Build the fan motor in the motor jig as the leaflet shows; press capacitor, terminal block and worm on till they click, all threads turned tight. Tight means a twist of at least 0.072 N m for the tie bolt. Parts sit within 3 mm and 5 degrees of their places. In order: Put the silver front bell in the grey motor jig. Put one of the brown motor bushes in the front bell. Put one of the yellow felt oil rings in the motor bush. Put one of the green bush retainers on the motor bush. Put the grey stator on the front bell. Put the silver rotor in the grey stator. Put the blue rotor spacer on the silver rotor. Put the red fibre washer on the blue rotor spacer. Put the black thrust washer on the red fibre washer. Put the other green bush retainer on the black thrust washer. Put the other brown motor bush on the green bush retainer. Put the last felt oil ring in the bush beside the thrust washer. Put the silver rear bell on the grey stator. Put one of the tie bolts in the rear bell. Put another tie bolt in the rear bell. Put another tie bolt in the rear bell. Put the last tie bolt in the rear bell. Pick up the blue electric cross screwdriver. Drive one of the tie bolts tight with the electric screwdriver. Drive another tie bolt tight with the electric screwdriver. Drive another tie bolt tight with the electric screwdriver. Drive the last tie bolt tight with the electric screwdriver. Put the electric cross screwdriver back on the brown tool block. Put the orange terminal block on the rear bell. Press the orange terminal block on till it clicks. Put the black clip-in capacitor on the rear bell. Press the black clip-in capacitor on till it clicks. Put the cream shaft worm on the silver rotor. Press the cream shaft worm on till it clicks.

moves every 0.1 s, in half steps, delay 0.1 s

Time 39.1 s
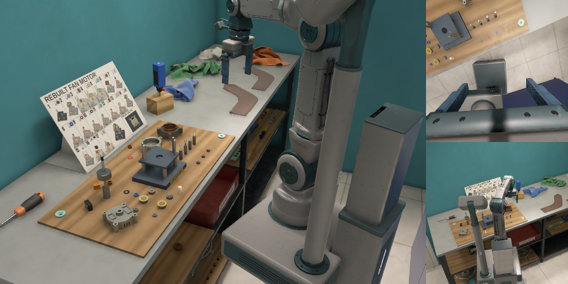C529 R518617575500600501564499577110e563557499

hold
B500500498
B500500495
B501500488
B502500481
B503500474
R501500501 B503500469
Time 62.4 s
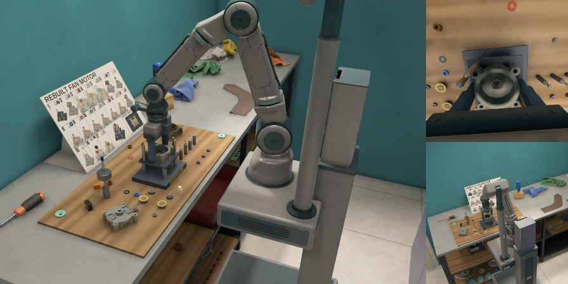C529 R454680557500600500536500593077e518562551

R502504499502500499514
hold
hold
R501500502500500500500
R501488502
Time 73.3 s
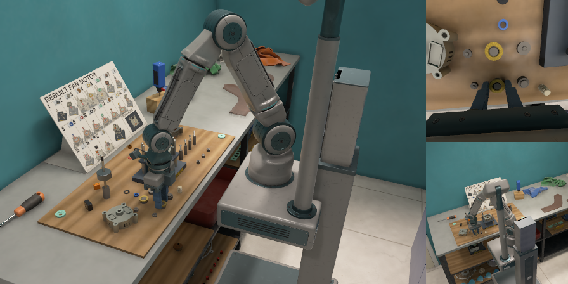C529 R460696510500600500537500593029e507567535

R492436564
R487432580
R488428589
R487432594
R485442599
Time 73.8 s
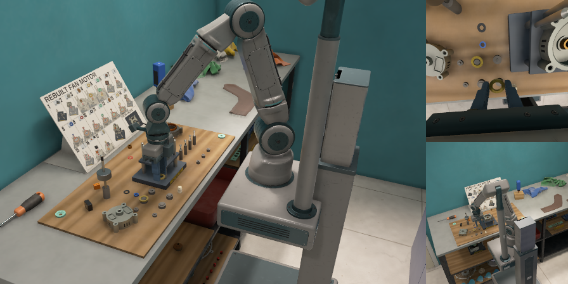C529 R458679526500600500537500593029e520561543

R482458607500500500500
R484476611
R486488597
R488494575
R494496541
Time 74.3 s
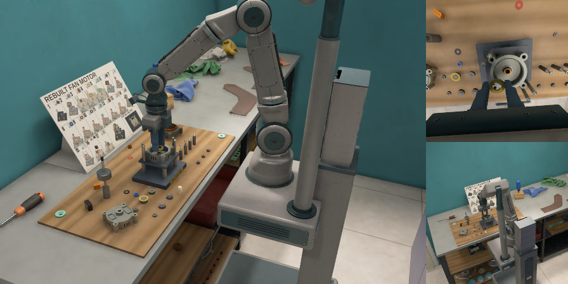C529 R454670552500600499537501593029e525560549

hold
hold
hold
R500500500
R500502500
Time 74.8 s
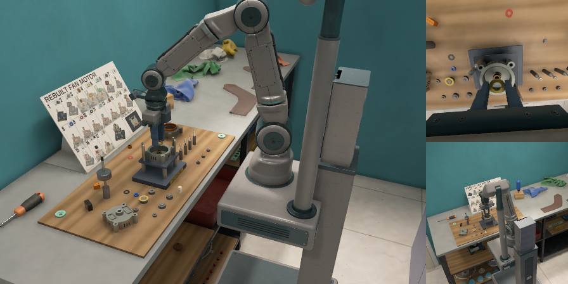C529 R453669557500600500537500593029e525560550

R500518500
R502534499
R502542499
R500538500
R500528500
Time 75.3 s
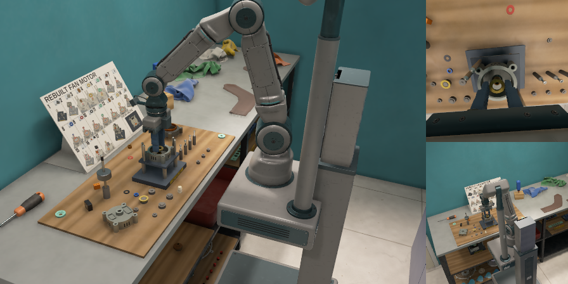C529 R453676557500600500537500593029e521561551

R500520500
R500514500
R500514500
hold
hold
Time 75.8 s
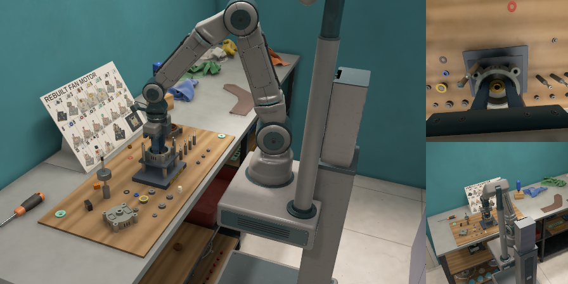C529 R453680557500600500537500593029e518562551

hold
R501502502500500500510
R501502502500500500504
hold
hold
hold
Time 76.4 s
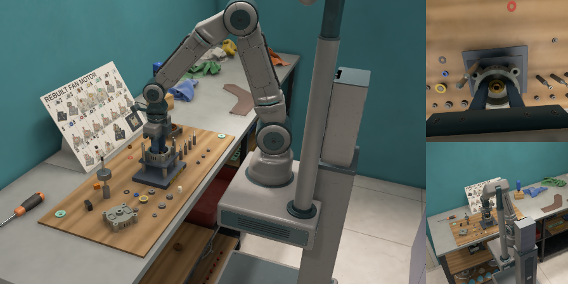C529 R453681557500600500537500593033e517562551

hold
R500490500
R500472500
R504448504
R511424513
R521424530500500500504
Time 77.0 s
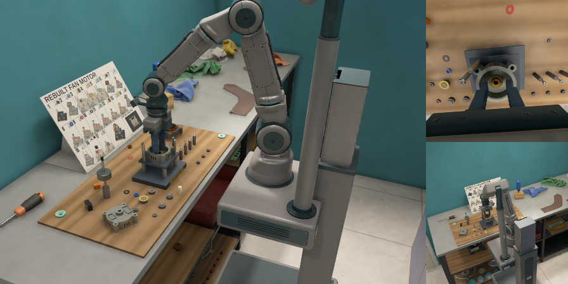C529 R454674557500600500537500593033e521561551

R534444546
R547472564500500500503
R558492576
R565510581500500500504
R566526583
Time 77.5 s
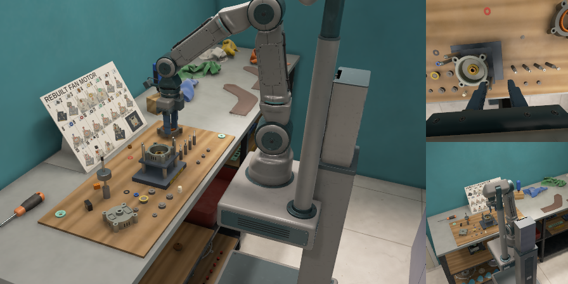C529 R465664572499600500537500593044e535558551

R564536584
R564542584
R565546581
R564548580
R564548580
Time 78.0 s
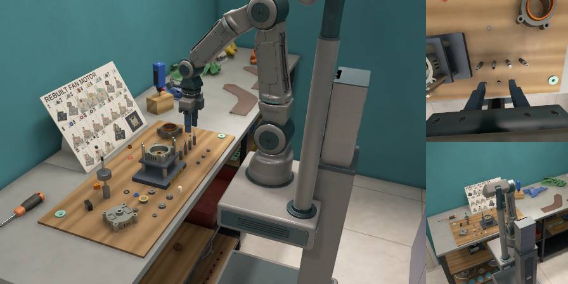C529 R481674592500600500536500593044e536558554

R563548581
R564548580
R563546581
R563546582
R563546582
